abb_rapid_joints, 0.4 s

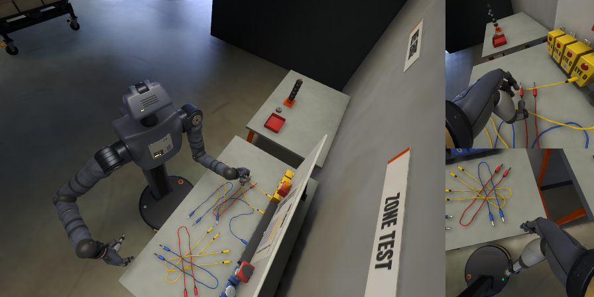R joints -25 50 29 116 74 -85 35, 346 -386 137, -28 58 -77, 85 -23 -48, 96, tips 15 -12 123, 21 106 124, 4 106 125, -13 107 122, -28 104 102. L joints 10 1 -1 114 -44 -108 97, 469 354 122, 38 13 -92, 31 -95 -1, 15, tips 17 -26 107, 17 -68 108, 6 -43 74, -10 -40 66, -21 -39 60. Torso joints 814. Base. Camera 712 -247 1311, -36 45 -82, 67 74 11
T_ROB_R: MoveAbsJ [-24.8,49.8,29.2,115.6,74.4,-84.9,35.3], vmax, fine, tool0;
T_ROB_R: g_MoveTo 96.0;
T_ROB_R: Set_thumb [15.0,-12.1,123.1];
T_ROB_R: Set_index [21.1,105.7,124.2];
T_ROB_R: Set_middle [4.0,106.4,125.3];
T_ROB_R: Set_ring [-12.5,106.8,121.6];
T_ROB_R: Set_little [-28.2,104.4,102.2];
T_ROB_L: MoveAbsJ [9.5,1.1,-0.7,113.5,-44.1,-108.3,96.5], vmax, fine, tool0;
T_ROB_L: g_MoveTo 15.0;
T_ROB_L: Set_thumb [16.9,-25.6,106.6];
T_ROB_L: Set_index [17.1,-68.1,107.9];
T_ROB_L: Set_middle [5.9,-43.0,73.7];
T_ROB_L: Set_ring [-9.6,-39.9,65.8];
T_ROB_L: Set_little [-21.1,-39.2,59.6];
Set_torso [814.0];
Set_base [0.0,0.0,0.0];

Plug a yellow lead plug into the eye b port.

T_ROB_R: MoveAbsJ [-24.8,49.8,29.2,115.7,74.3,-84.9,35.3], vmax, fine, tool0;
T_ROB_R: Set_thumb [14.9,-12.0,123.1];
T_ROB_R: Set_index [21.1,105.6,124.3];
T_ROB_R: Set_middle [3.9,106.3,125.3];
T_ROB_R: Set_ring [-12.6,106.7,121.6];
T_ROB_R: Set_little [-28.2,104.3,102.2];
T_ROB_L: MoveAbsJ [4.2,7.1,-4.4,121.5,-28.2,-100.8,80.1], vmax, fine, tool0;
T_ROB_L: g_MoveTo 14.7;
T_ROB_L: Set_thumb [17.0,-25.4,106.6];
T_ROB_L: Set_index [17.0,-67.4,107.5];
T_ROB_L: Set_middle [5.8,-43.1,73.9];
T_ROB_L: Set_ring [-9.6,-39.8,65.8];
T_ROB_L: Set_little [-20.9,-39.3,59.6];
